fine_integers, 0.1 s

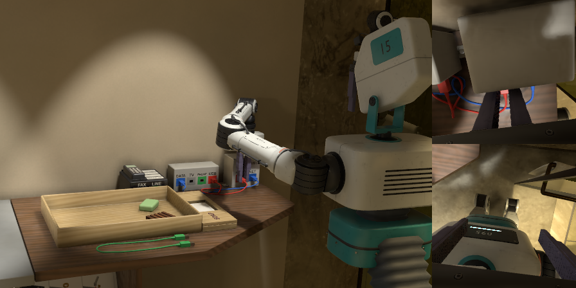R 215 -50 359, 0 0 -100, 0 -100 0, 128. L 586 200 43, 0 0 -100, 5 -100 0, 15. Base. Camera -1368 1054 642, 91 -35 -22, -35 -94 4
21532,-5035,35897,-31406,23,-7,12800,58590,20019,4288,-31404,-837,-12,1469,0,0,0

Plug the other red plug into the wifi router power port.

21528,-5010,35897,-31407,22,-5,12800,59655,20143,4288,-31442,-838,-442,0,-25,0,2
